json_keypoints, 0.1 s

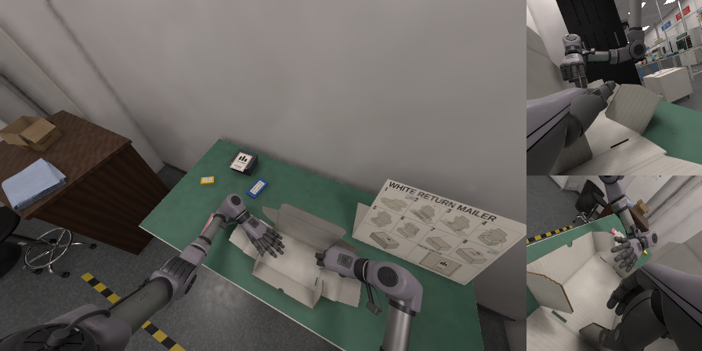R 421 -129 950, 14 5 -99, 1 100 5, 29, tips 15 25 125, 22 69 126, 5 68 125, -11 40 66, -27 37 60. L 380 122 870, -37 -43 -83, 3 88 -47, 28, tips 55 -104 75, 30 -141 100, 5 -154 102, -20 -144 98, -45 -124 84. Base. Camera 226 32 1649, 52 25 -81, 44 -90 0
{"right": {"points": [404.1, -135.1, 1069.2, 420.4, -153.8, 949.3, 420.7, -105.0, 951.6], "thumb": [15.1, 24.8, 124.7], "index": [22.4, 68.9, 125.7], "middle": [5.0, 68.3, 125.2], "ring": [-11.3, 40.2, 66.5], "little": [-27.0, 37.4, 59.5]}, "left": {"points": [424.4, 173.5, 969.2, 381.2, 143.5, 858.7, 379.5, 100.9, 881.4], "thumb": [55.5, -103.9, 74.6], "index": [30.0, -140.7, 100.3], "middle": [5.0, -153.6, 101.7], "ring": [-20.1, -144.4, 97.7], "little": [-44.6, -123.6, 83.8]}, "base": [0.0, 0.0, 0.000]}

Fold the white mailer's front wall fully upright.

{"right": {"points": [373.7, -136.0, 1081.0, 380.6, -154.8, 960.1, 381.0, -105.7, 962.5], "thumb": [15.2, 24.5, 124.7], "index": [22.9, 69.0, 125.7], "middle": [5.0, 68.4, 125.2], "ring": [-11.4, 40.2, 66.2], "little": [-27.4, 38.0, 59.1]}, "left": {"points": [426.3, 172.0, 960.5, 376.9, 144.2, 852.0, 376.7, 101.0, 874.0], "thumb": [55.9, -104.2, 74.8], "index": [29.8, -142.6, 97.0], "middle": [5.0, -152.8, 101.8], "ring": [-20.4, -144.2, 98.2], "little": [-44.5, -120.9, 86.6]}}
